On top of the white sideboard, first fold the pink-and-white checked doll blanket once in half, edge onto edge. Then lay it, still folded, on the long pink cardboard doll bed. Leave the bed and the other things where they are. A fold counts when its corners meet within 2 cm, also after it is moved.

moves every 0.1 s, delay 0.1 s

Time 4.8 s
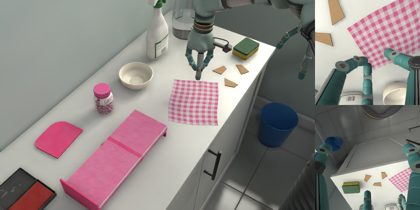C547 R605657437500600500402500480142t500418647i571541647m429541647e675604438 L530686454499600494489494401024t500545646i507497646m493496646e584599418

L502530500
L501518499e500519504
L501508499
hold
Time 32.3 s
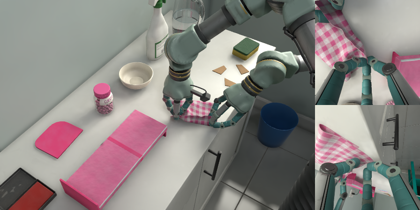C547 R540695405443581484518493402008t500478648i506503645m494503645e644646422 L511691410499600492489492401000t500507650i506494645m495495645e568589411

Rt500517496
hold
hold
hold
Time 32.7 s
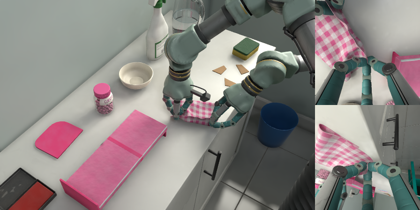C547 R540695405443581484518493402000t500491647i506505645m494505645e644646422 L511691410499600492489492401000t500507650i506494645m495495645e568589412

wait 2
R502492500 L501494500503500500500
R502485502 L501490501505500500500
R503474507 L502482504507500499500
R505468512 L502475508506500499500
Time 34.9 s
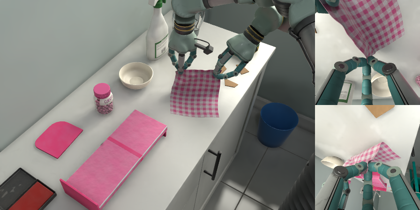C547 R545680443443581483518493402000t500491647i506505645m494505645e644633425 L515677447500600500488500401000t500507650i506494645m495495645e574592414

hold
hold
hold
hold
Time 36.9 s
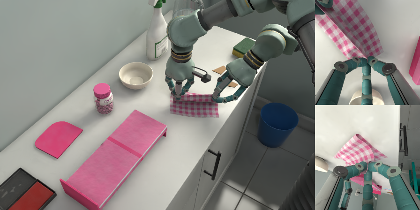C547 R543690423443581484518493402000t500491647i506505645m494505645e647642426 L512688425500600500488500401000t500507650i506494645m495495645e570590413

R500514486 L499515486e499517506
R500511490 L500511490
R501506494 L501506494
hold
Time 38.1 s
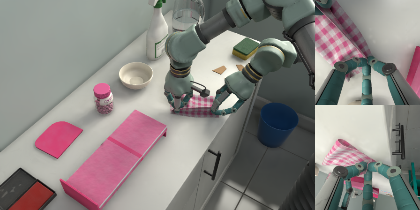C547 R543695418443581484518493402000t500491647i506505645m494505645e647645425 L512694420500600499489499401000t500507650i506494645m495495645e570594414

hold
R502497501 L501498500501496501500
R502496504 L501497500501492501500
R503496507 L500497500501487500500
R503497508 L500498500500484500500
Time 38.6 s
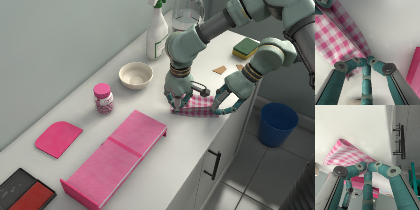C547 R543695419443581484518493402000t500491647i506505645m494505645e647645425 L512694420500600500493500400000t500507650i506494645m495495645e570594414

R503499508 L499499500500484500500
R502501507 L500500499500486500500
hold
hold
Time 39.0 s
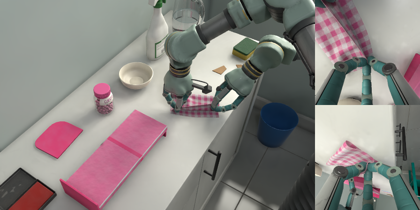C547 R543695422443581484518493402000t500492647i506505645m494505645e647645425 L512694421500600500510500401000t500507650i506494645m495495645e571597415

L501499499500498500500
R502499499
hold
hold
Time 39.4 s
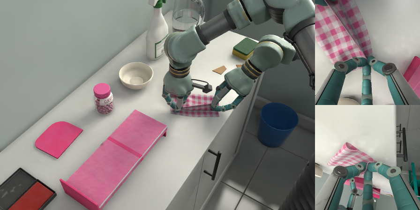C547 R543695422443581484518493402000t500492647i506505645m494505645e647645425 L511694420500600500513500401000t500507650i506494645m495495645e571597416

Lt500510499i499503500m500502500
hold
Lt500510499
Lt500510498
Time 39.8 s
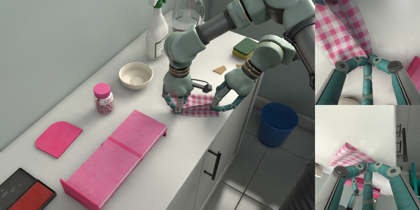C547 R543695422443581484518493402000t500492647i506505645m494505645e647645425 L511694420500600500513500401005t500516649i507497646m493497646e571597416

Lt500510497
Lt500511497
Lt500515499
Lt500519500
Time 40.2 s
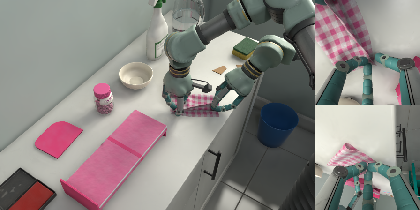C547 R543695422443581484518493402000t500492647i506505645m494505645e647645425 L511694420500600500513500401012t500527646i507497646m493497646e571597416

Lt500516500
hold
hold
hold
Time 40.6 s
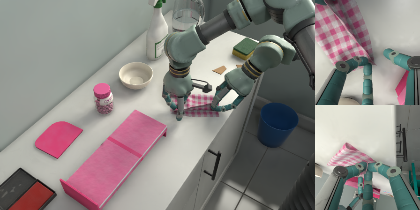C547 R543695422443581484518493402000t500492647i506505645m494505645e647645425 L511694420500600500513500401024t500545646i507497646m493497646e571597416

hold
Rt500487500i500498500m501498500
hold
Rt500489500
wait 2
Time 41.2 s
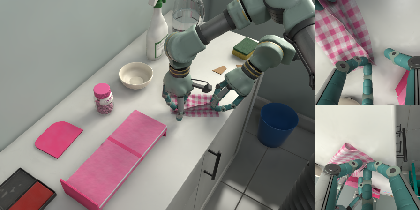C547 R543695422443581484518493402008t500479647i507503646m493503646e647645425 L511694420500600500513500401024t500545646i507497646m493497646e571597416

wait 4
R501498493 L501496499
R501498487 L501493499
R501498481 L501491499
R501498477 L501489499
R500499475 L501488499
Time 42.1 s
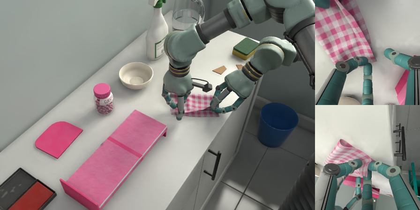C547 R543695418443581484518493402008t500479647i507503646m493503646e647645425 L511693420500600500513500401024t500545646i507497646m493497646e572596415

R500498474 L501487499
R502495476 L502485500
R504491479 L503481501e502490497
R509482484 L504478503e504488496
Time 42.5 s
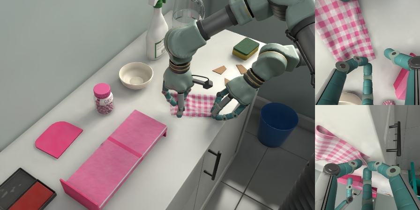C547 R543695411443581484518493402008t500479647i507503646m493503646e647645425 L511689421500600500513500401024t500545646i507497646m493497646e573593415

R514473488 L505475505
R522463494 L507473508
R530456498 L508473510
R538454503 L509476511
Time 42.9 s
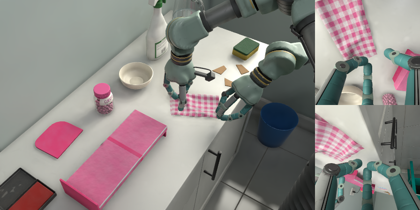C547 R547687408443581484518493402008t500479647i507503646m493503646e652639429 L513682423500600500513500401024t500545646i507497646m493497646e575589413

R544456506500501499500 L510480510
R548460511500502497500 L509485509
R550465516500503494500 L509488507
R551469520500505491500 L508491506
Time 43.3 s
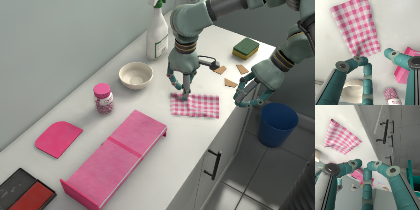C547 R561673410444582485516493402008t500479647i507503646m493503646e663630437 L515676426500600500513500401024t500545646i507497646m493497646e579587413

R551472523500506489500 L508492506
R551475525500507488500 L507493505
R551478527500508487500 L507494504
R552480529500509486500 L506495503
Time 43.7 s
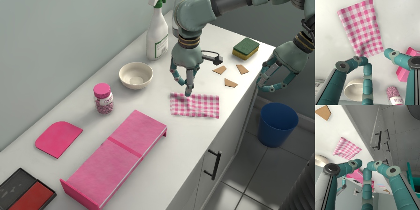C547 R575666417452587488510492401008t500479647i507503646m493503646e672622440 L517674428500600500513500401024t500545646i507497646m493497646e581586413

R551482529500509486500 L506496503
R545485527501508488500 L506497502
R537488522501507490500 L505498501
R525492514
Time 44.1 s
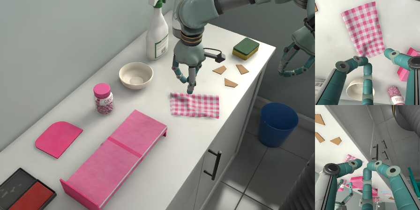C547 R591660427464593493499492400008t500479647i507503646m493503646e682612442 L519673429500600500513500401024t500545646i507497646m493497646e582586413

R514495507500502496500 L502499500
hold
hold
hold
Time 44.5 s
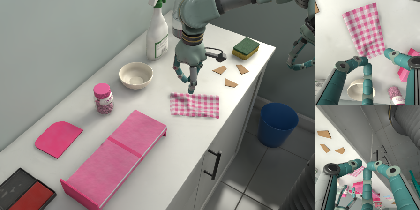C547 R598658431469595494495492400008t500479647i507503646m493503646e685609442 L520673430500600500513500401024t500545646i507497646m493497646e583586413

hold
hold
L502499498500508501500
L502500497500518501500e496494497
L502501497500529501500
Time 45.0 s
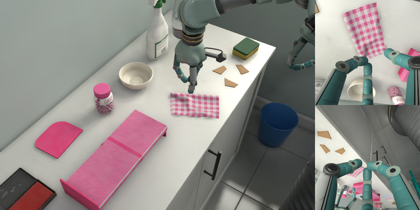C547 R598658431469595494495492400008t500479647i507503646m493503646e685609442 L520673430500600500511500401024t500545646i507497646m493497646e583586413

L502502496500537502500
L503502496500542502500
L503503496500544502500
R501499499 L503503496499545502500e496493496
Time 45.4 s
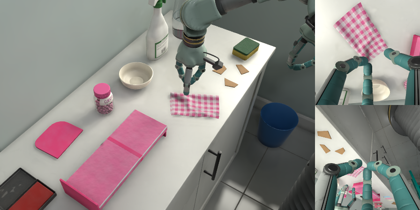C547 R598658431469595494495492400008t500479647i507503646m493503646e685609442 L520675429498600500469500405024t500545646i507497646m493497646e581581411

L503504495499545502500e498499499
L503505496499545502500e501502501
L503506496499545502500e502506503
L503509496498545502500e502508505
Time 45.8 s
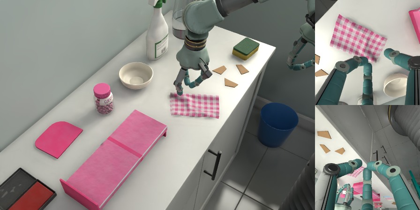C547 R598659431469595494495492400008t500479647i507503646m493503646e685609442 L520676428496600501427498431024t500545646i507497646m493497646e581580410

L503511495498545501500e501510506
L503514496498545501500e500512507
L503517496498544500500e499515507
L503521496498540500500e498517508
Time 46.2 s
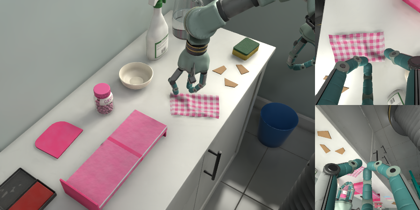C547 R598658431469595494495492400008t500479647i507503646m493503646e685609442 L521680427495600501403496474024t500545646i507497646m493497646e581583412

L502523496499533501500e498520509
L501523497499522501500e500523511
L501520498e500522510
L501513499500505500500e500516507
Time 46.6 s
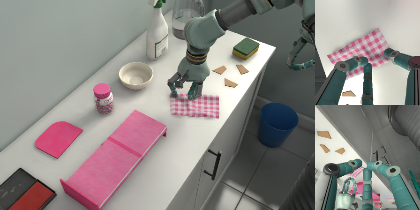C547 R598658431469595494495492400008t500479647i507503646m493503646e685609442 L521688426495600500400495509024t500545646i507497646m493497646e581588414

hold
hold
hold
hold
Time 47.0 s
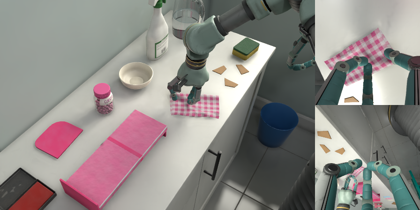C547 R598659431469595494495492400008t500479647i507503646m493503646e685609442 L521691426496600501401496511024t500545646i507497646m493497646e580590415

L501502499
L501508499
L501514499
L501517499
L501516499
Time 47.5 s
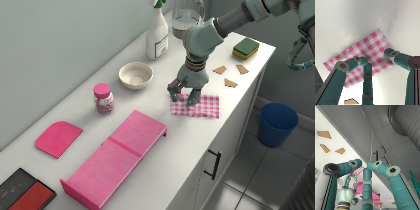C547 R598659431469595494495492400008t500479647i507503646m493503646e685609442 L521694426496600501401496511024t500545646i507497646m493497646e579593416

L501511499
L501507499
hold
hold
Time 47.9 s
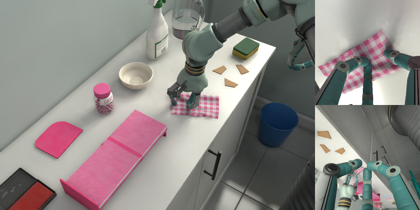C547 R598658430469595494495492400008t500479647i507503646m493503646e685609442 L521697426495600501401495511022t500545646i506498645m494497645e579594416

L501504499
hold
hold
Lt500487500
hold
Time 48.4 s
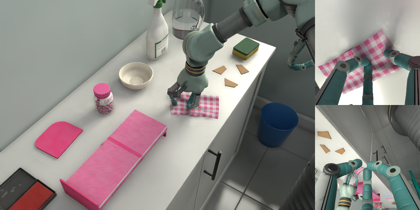C547 R598658431469595494495492400008t500479647i507503646m493503646e685609442 L522697426495600501401495511022t500545646i506498645m494498645e579594416

hold
hold
hold
hold
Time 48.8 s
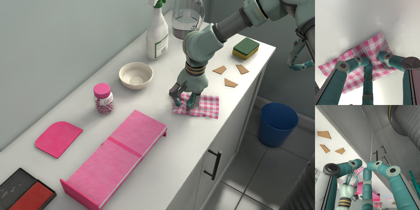C547 R598658431469595494495492400008t500479647i507503646m493503646e685609442 L522697426495600501401495511014t500532646i506498645m494498645e579594416

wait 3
Lt500486501
hold
Lt500485500
hold
hold
